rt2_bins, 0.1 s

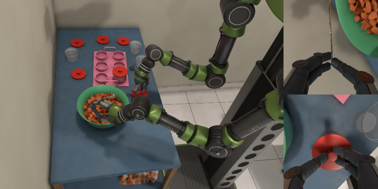R 424 -249 862, 0 -2 -100, -77 -64 1, 9, tips 0 -13 143, 12 13 145, -12 15 145. L 666 -87 959, 77 -61 -20, 9 42 -90, 0, tips 0 8 144, 12 -5 146, -12 -5 146. Base. Camera 674 610 1839, -20 -64 -75, -98 18 11

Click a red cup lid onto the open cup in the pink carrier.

0 128 128 125 128 128 128 255 128 128 128 128 128 128 128 128 128 128 128 128 128 128 128 255 128 128 128 128 128 128 128 128 128 128 128 128
